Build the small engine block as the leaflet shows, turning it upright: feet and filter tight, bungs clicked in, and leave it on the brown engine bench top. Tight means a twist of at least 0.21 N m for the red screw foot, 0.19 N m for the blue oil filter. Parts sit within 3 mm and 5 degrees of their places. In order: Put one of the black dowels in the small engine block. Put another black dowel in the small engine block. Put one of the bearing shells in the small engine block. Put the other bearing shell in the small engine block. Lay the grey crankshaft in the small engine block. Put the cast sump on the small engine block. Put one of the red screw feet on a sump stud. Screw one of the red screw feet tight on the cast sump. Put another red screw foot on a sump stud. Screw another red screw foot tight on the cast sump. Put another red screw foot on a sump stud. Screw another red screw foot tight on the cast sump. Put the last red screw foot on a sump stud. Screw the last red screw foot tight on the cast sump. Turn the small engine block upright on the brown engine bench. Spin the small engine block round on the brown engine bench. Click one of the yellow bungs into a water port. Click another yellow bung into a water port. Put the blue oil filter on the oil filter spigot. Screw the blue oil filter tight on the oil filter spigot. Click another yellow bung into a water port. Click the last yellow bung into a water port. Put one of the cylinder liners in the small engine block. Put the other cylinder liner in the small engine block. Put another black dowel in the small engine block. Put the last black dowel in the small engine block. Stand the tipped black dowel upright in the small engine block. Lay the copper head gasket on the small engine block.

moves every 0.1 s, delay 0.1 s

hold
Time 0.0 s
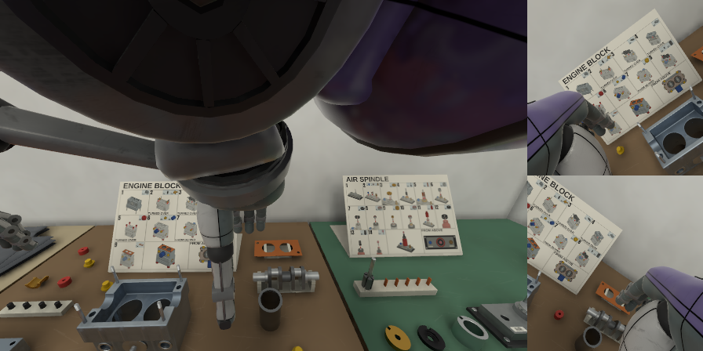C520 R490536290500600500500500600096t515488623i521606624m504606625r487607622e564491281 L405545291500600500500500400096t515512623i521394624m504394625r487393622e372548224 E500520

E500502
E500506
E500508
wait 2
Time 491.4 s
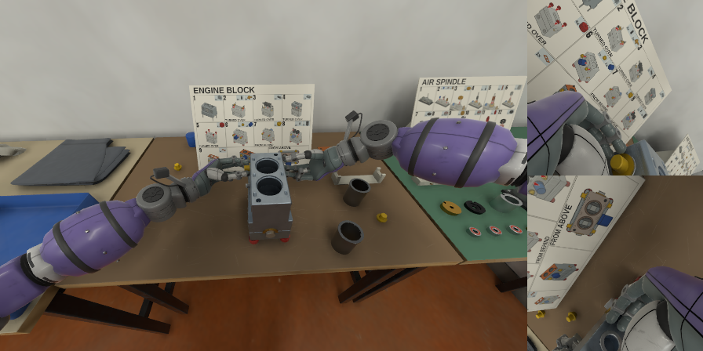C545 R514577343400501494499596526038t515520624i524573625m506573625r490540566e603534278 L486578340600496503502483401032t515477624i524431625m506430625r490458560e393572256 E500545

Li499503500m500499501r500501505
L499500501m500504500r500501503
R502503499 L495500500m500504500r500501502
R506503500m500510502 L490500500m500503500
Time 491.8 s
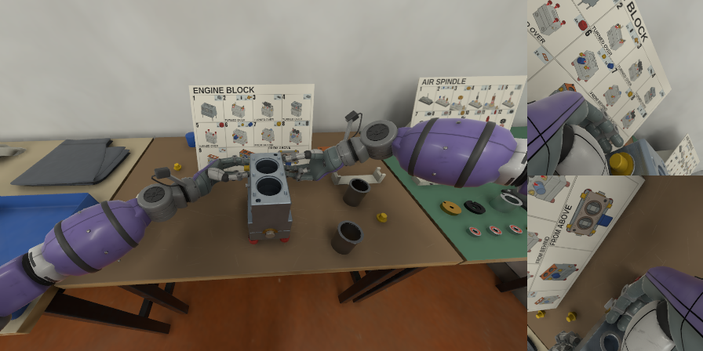C545 R514577343400500494499596526038t515520624i524573625m506574625r490540566e603534278 L486578340600496503502483401037t515479624i523427625m506425625r490459565e393572256 E500545

R513502500 L483501499m500502500
R518501501m500506501 L478500499
R518501501m500498500 L481500499
R511500501m500492499 L488500499
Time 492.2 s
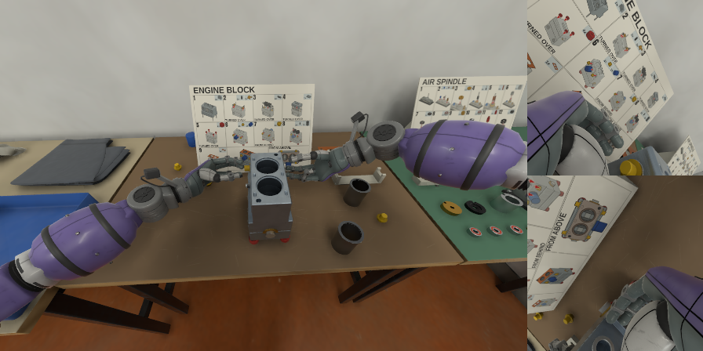C545 R519578343400500494499597526043t515520624i524573625m506582627r490540566e605534276 L479578339600496503502483401036t515479624i523428625m506428625r490460566e391572252 E500545

R505500500m500492499 L494501500
R502500500 L497500500
Rm500498499
hold
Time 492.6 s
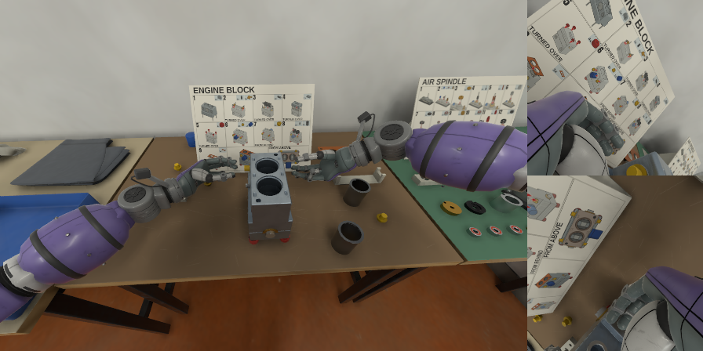C545 R522578343400500494499597526039t515520624i524573625m506575626r490540566e606535275 L476578339600496503502483401036t515479624i523428625m506428625r490460566e391572250 E500545

R500501499m500499500
R501501494 L497501502499500502500
R502500487 L493502505499500505500
R504500476 L487502509500500511500
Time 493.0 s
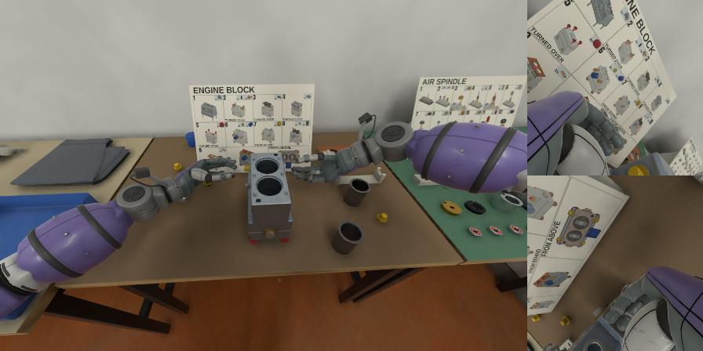C545 R522578341400500494499597526038t515520624i524573625m506573625r490540566e606535274 L475579340600498503502483402036t515479624i523428625m506428625r490460566e390571250 E500545

R506500466 L481503512499499515500
R507500458e520493470 L477503514498499517500
R508500454e520493466 L475504514498499519500
R508500456e518496466 L475504515499499520500e490459513
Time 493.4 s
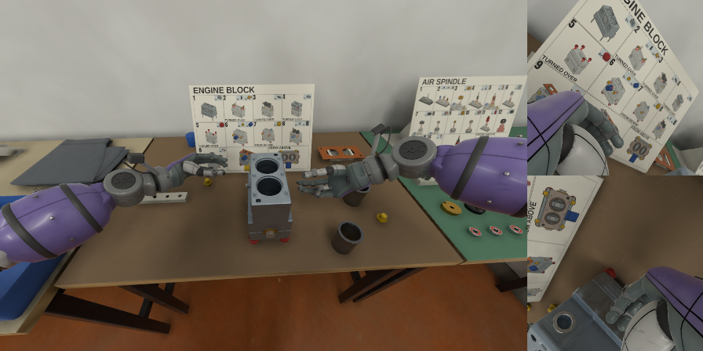C545 R525578324400500495499597526038t515520624i524573625m506573626r490540566e615532260 L466582346597523503508482402036t515479624i523428625m506428625r490460566e384555257 E500545

R507501459e515498467 L475504515499499520500
R505500470 L475505515498499519500
R503500482 L476505516498499519500
R501500492 L477505516498499519500
